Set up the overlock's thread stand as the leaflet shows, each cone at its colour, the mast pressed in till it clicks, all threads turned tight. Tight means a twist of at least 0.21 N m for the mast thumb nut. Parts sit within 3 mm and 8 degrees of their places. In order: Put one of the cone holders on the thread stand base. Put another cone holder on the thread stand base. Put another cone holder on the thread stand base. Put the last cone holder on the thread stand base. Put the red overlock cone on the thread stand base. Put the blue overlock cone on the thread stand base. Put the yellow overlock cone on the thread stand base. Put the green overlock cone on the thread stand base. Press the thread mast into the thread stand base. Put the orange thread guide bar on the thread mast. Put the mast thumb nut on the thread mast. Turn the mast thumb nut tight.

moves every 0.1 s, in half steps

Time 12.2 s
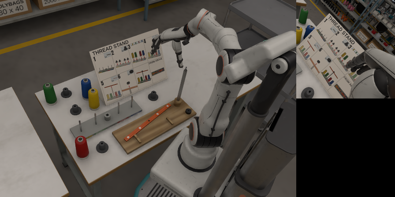C548 R540716518500600500418501557136t521485675i530648677m506649678r482650673l460647646e574627403

hold
R500486500
R500466500
R500448500
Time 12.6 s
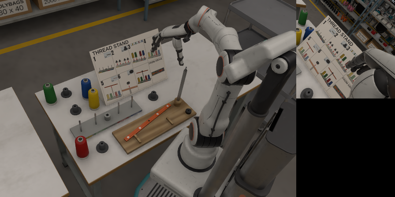C548 R540713519501600500418501557136t521485675i530648677m506649678r482650673l460647646e574627403

R500436498
R500436498
R500450500
R498472500
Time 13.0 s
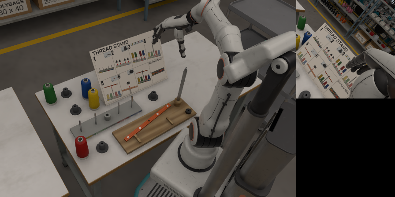C548 R540699518501600500418500558136t521484675i530648677m506649678r482650673l460647646e574628400

R498488500
hold
hold
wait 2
Ri501500500m501500500r500485502l500497502
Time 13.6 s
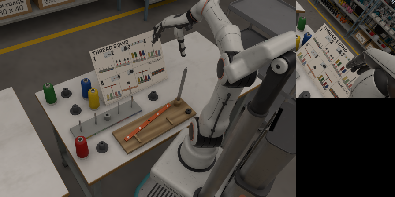C548 R540699518501600500418501558136t521484675i530648677m506649678r482649673l460647646e574628401

Ri503500500m502500500r501441491l502469509
Ri503500500m503500500r502418458l509424494
Rr503434425l510416453
Rr502473443l505453435
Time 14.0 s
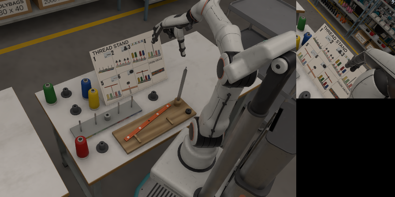C548 R540699518501600500418501558136t521484675i533648677m509649678r484561626l468565634e574628401

Rr501495474l502490452
Rr501500496l500500485
Rr501500497l501500497
Rr500500497l501500497 B499504500
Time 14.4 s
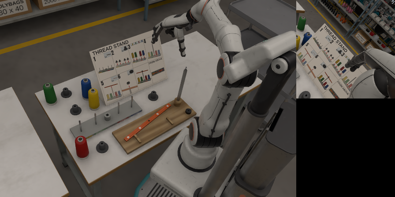C548 R540699518501600500418501558136t521484675i533648677m509649678r486557599l470555588e574628401

Rr500500497l501500497 B496515500
Rr500500497l500500498 B493530500
Rr500500497 B490543500
Rl500501499 B487551500
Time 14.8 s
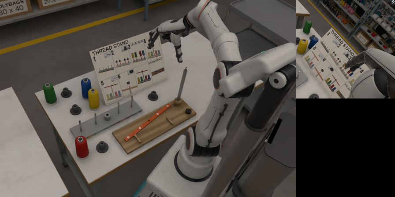C548 R535699507500600499418501557136t521484675i533648677m509649678r486557595l470555585e569628389

B486554500
Rr500501499 B487552500
B489546500
B491536500
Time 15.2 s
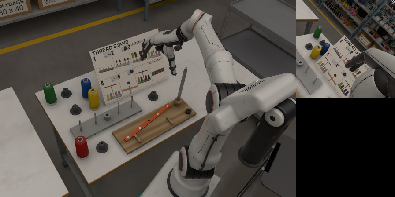C548 R527699485501600500418501558136t521484675i533648677m509649678r486557594l470556584e561628367

B494523500
hold
hold
R501502506500502500500i501498501 B500500500
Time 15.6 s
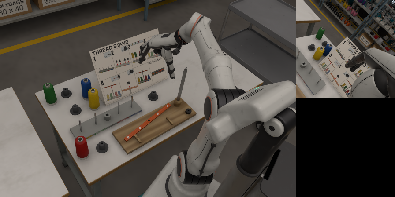C548 R525699480501600500418501558136t521484675i533648677m509649678r486557594l470556584e559628362

R501508508500512500500t500506501i501491501m500494500
R504516516500524500500t500511502i500486501m500488500
R508528529500538500500t500512501i500489500m500488500
R507534537502548500500t500512500i500490500m500488500
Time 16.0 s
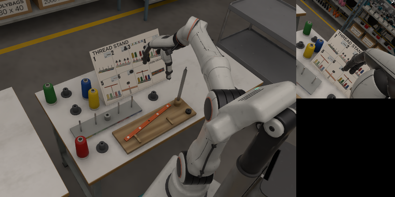C548 R526704484501600499434502575116t522497677i534633678m509636678r486557594l470556584e559628361

R508538541502552502500t500510500i500489500m500488500
R508538541502552502500t500511500i500489500m500488500
R507538539502550500500t500511500i500490500m500488500
R505534538504546497500t500510500i500489500m500488500
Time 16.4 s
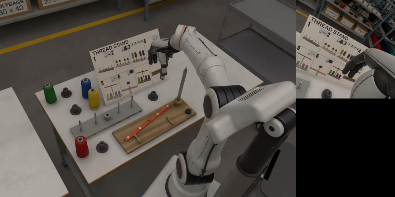C548 R528712494500600498467502595086t522511677i534619678m509620678r486557594l470556584e559627364

R505532536504544499500t500510500i500490500m500488500
R505532534504544499500t500509500i500495500m500495500
R507534535502546498500t500499500
R507536535502546498500t500506499i500494499m500495499r500500498l500500499
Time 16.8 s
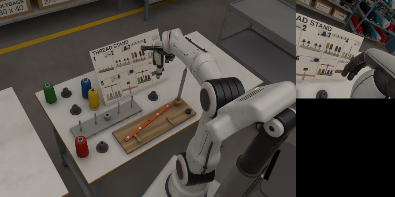C548 R529720502499600499502501600072t522518677i534611678m509612678r486557594l470556584e558627371

R507534535502544500500t500502500i500499500m500498500r499500500l500499500
R504526530502536500500t500501500i500499500r500500501l500500501
R503516520502524498500t500501500i500502500r500500501
R503508508502512498500
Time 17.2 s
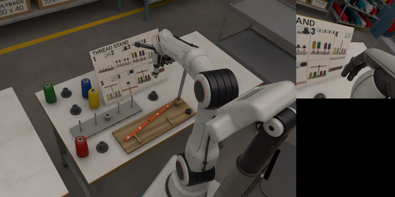C548 R530725508499600499526501597067t522522677i534610678m509610678r486557594l470556585e555628379

hold
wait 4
R500498498
hold
hold
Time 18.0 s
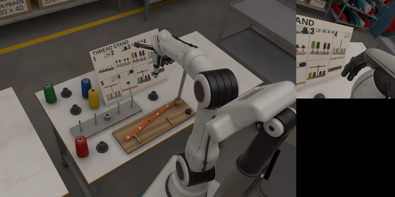C548 R530725508500600500526500597066t522523676i534610678m509610678r486557594l470556585e555628380

hold
R500502498
R500514498e500516500
R500530498e500534500
R502542500e500542502
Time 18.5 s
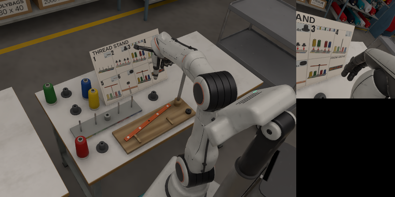C548 R530729507500600500526500597066t522523676i534610678m509610678r486557594l470556585e555632380

R502550500e499542504
R500548498e499542504
R500542498e500542502
R500538498e500540500
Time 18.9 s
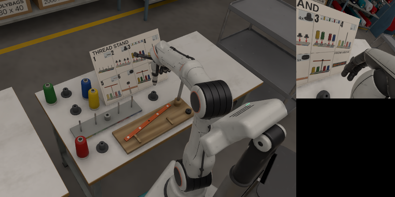C548 R530740507500600500526500597066t522523676i534610678m509610678r486557594l470556585e555641380

R500538498e500540500
R500538500e500540500
R502538500e500540500
R502538498e500540500
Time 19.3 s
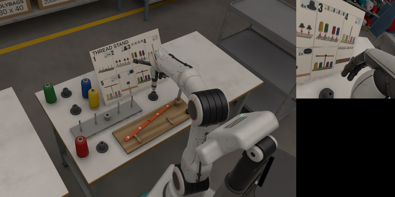C548 R530748508500600500526500597066t522523676i534610678m509610678r486557594l470556585e555650380

R500536498e500540500
R500530498e500540498
R500516500e501532496
hold
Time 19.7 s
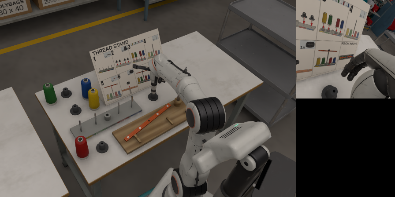C548 R530755507500600500526500597066t522523676i534610678m509610678r486557594l470556585e555658380

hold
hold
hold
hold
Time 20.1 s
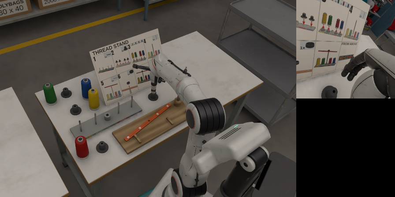C548 R530755508500600500526500597066t522523676i534610678m509610678r486557594l470556585e555658380

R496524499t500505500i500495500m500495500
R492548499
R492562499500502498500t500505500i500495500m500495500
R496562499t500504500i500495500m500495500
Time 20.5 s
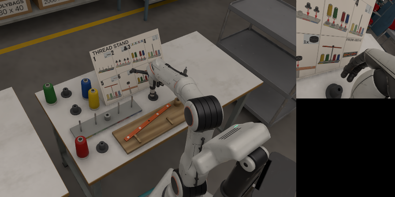C548 R529764508500600500527500596056t522527677i534605678m509605678r486557594l470556585e553659383

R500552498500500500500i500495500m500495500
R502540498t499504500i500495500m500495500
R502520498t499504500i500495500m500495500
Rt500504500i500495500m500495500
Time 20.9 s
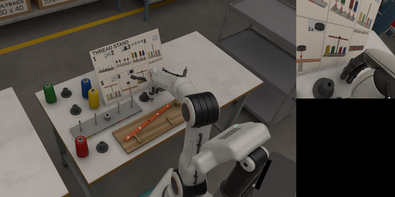C548 R529773508501600499527501596045t521532677i534598678m509599678r486557594l470556585e552660387

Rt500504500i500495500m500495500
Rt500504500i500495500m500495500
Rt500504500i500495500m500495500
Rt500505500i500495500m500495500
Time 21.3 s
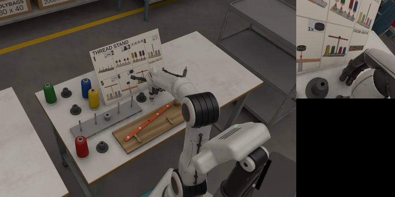C548 R529773508500600500527500596035t521536677i534592678m509593678r486557594l470556585e552660387

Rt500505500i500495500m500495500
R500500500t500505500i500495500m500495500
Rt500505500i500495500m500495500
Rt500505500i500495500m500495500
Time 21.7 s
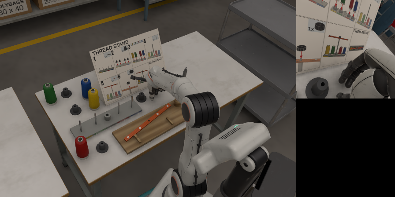C548 R529773508501600500527500596021t522543677i534585678m509585678r486557594l470556585e552660387

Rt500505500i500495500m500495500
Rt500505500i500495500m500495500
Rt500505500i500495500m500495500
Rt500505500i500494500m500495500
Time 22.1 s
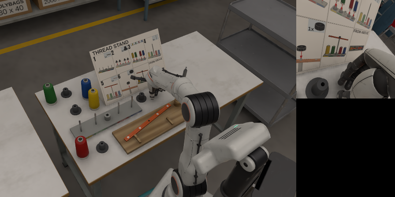C548 R529773508501600500527500596008t522550677i534579678m509579678r486557594l470556585e552660387

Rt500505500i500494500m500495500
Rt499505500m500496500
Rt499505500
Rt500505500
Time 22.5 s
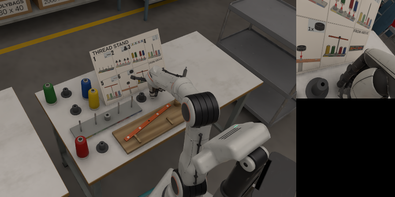C548 R529773508500600500527500596000t521556677i534573678m509573678r486557594l470556585e552660387

R500494498t500500499
R500476498t500491500i501509501m501509501
R498456500t500479501i502524502m501521501
R488438498t501472500i500534500m500527500
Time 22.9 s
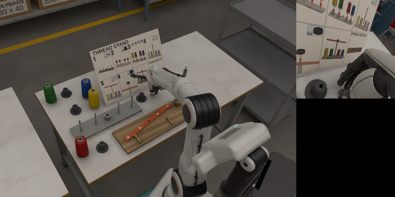C548 R529769508500600500527500596006t521551677i534578679m509579679r486557594l470556585e553659385

R473432494t500475500i499524499m499526499
R450448487t500486499i498513498
R433468483
R439482484
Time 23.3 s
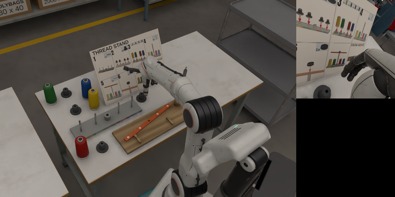C548 R519757505501600500527500596064t521524677i533609678m509609678r486557594l470556585e552659381

R456490488i500501500
R477496493
hold
hold
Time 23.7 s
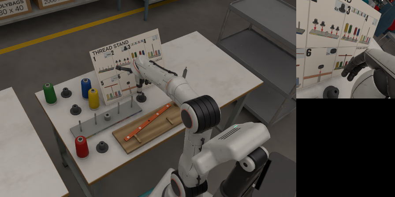C548 R512755504501600500527500596065t521523676i533610678m509610678r486557594l470556585e551659382

hold
R500520500t500505500i500495500m500495500
R500544500
R500560500t500505500i500495500m500495500
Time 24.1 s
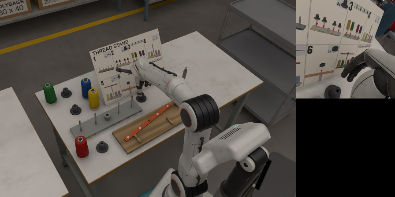C548 R512758504501600500527500596060t521525676i533607678m509607678r486557594l470556585e551659383

R500560500t500504500i500495500m500495500
R502552498i500495500m500495500
R502538498t500503500i500495500m500495500
R502518498t500504500i500495500m500495500
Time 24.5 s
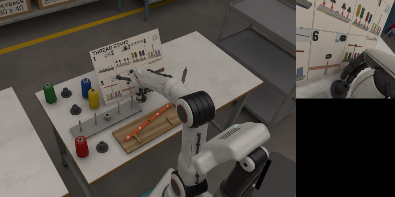C548 R512771504501600499527500596049t522530676i533600678m508600678r486557594l470556585e548660388

R500504498t500504500i500495500m500495500
Rt500504500i500495500m500495500
Rt500504500i500495500m500495500
Rt499504500i500495500m500495500
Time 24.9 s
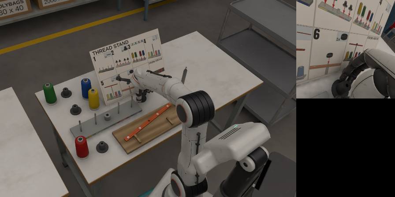C548 R512772504500600500527500596036t522535677i533593678m508593678r486557594l470556585e548660388

Rt499504500i500495500m500495500
Rt500504500i500495500m501495500
Rt500505500i500495500m501495500
Rt500505500i500495500m500494500
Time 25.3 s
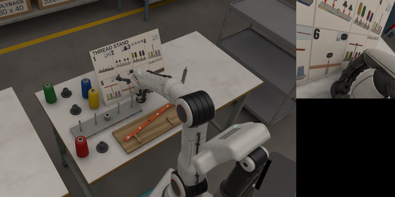C548 R512772504500600500527500596025t521540677i533587678m509587678r486557594l470556585e548660388

Rt500500499i500498500m500499500
Rt500506498i500498499m500497498r500500499l501500499
Rt501512497i499496498m500495497r500500496l501500496
Rt501516497i499494498m499493497
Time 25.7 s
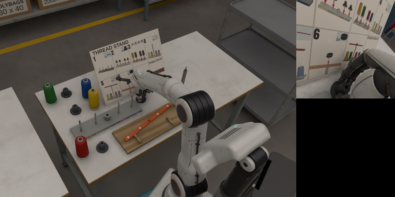C548 R512772504500600500527500596022t521541676i534585678m509585678r486557592l470556583e548660388

Rr500500496l501501496
Rt501515496i499493498m499492497r500500496l501501496
Rt501514496r500500496
Rr500501496l500501497
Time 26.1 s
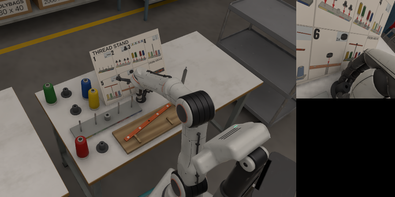C548 R512772504500600500527500596021t522543676i534585678m508585678r486557587l470557578e548660388

Rm500492497r500501496l500501497
R502494500
R502474500r499501496l500501497
R500450498500498500500
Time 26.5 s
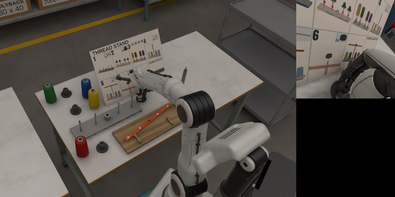C548 R512770504500600500527500596021t522543676i534585678m509585678r486558582l470558575e549660387

R497424494500492500500
R495406493500484500500r500502499l500501499
R492396489500478500500
R488398483500472500500
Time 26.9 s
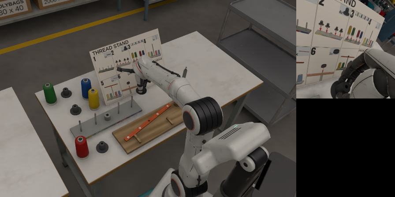C548 R511751502501600500516500599021t522543676i534585678m509585678r486560580l469560573e553658378

R477418465500470500500t500514497r499502499
R467448446498472502500
R465476446498478502500
R472494457498484500500
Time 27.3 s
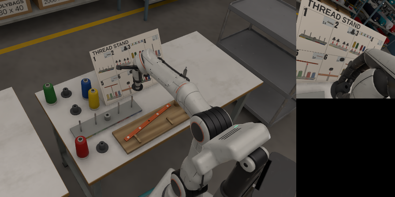C548 R505739493500600501496499600021t521543677i534585678m509585678r485561580l469560573e558657369

R485500476
hold
hold
hold
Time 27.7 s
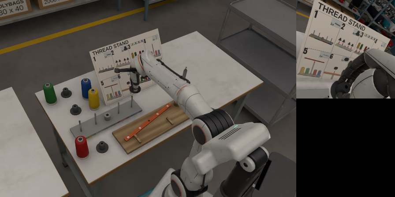C548 R503739490500600500492500600021t521543677i534585678m509585678r485561580l469560573e559657367

hold
hold
R492512487
R485526476498498500500
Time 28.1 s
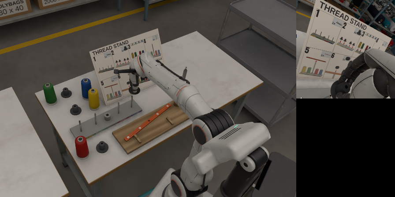C548 R502741488500600499492501600021t521543677i534585678m509585678r485561580l469560573e559657367

R487528476
R492522483500500502500
R495520493
R499520496
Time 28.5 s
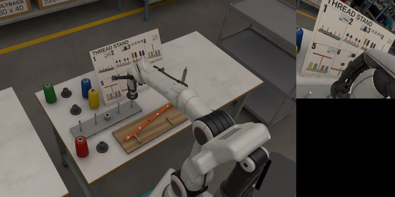C548 R500746485500600499492501600021t521543677i534585678m509585678r485561580l469560573e559657366

R500520498
R502524498
R502538500
R502552498
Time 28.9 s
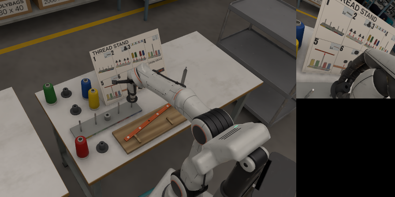C548 R500753485500600499492501600021t522543677i534585678m509585678r485561580l469560573e558657368

R502558498
R502558498
R502548498
R501538496
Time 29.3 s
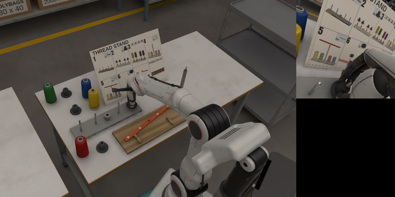C548 R500764485500600499492501600021t522543677i534585678m509585678r485561580l469560573e556657372

R501528496
R501522496
hold
R502504498
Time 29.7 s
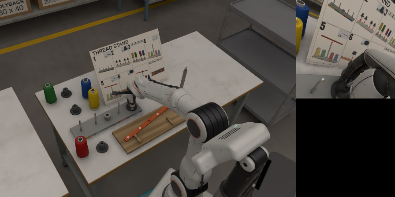C548 R500769485500600500492500600021t522543677i534585678m509586678r485561580l469560573e555658373

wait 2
R502502498t499510497i499494498m500494497
Rt500503499i500498499m500498499
R502504498t500499500i500501500m500501500
Rt500499500i500501500m500501500
R502502498t500498500i500502500m500502500
R502494498t500498500i500502500m500502500
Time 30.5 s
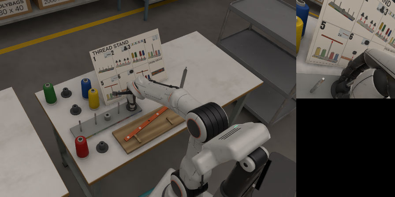C548 R500769485500600499492501600025t522541677i534588678m509588678r485561580l469560573e555658373

R500474498t500495500i499507500m500507500r500499502l500499502
R500450500t500490500i500513500m500514500r500500505l500500504
R500432500t500486500i500516500m500516500r500497508l501498505
R500420500t500485500i500515500m500515500r500499504l502497508
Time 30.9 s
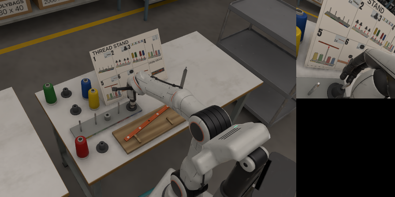C548 R500759485499600500492500600050t521531677i534602678m509602678r485560585l469559577e557657369

R496416499t500492500m500508500r501496506l501497505
R485416496r501498505l501498504
R460428485498496498500l500500502
R434440475498492498500r500500503l501500502
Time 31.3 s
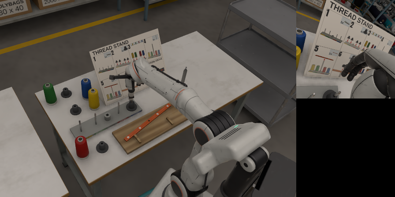C548 R496742483500600499491501600066t521523677i534610678m509610678r486557591l470555583e559657366

R415454471500490500500r499501502
R407462472500490500500
R404472479498490500500
R400478489498488500500
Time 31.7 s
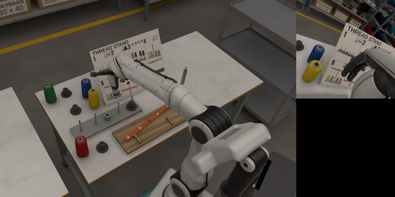C548 R476733478501600500484501599066t521523677i534610678m509610678r486557593l470556584e556657370

R400486503500488502500
R397492512500490502500
R397498518498490502500
R398502524501490504500
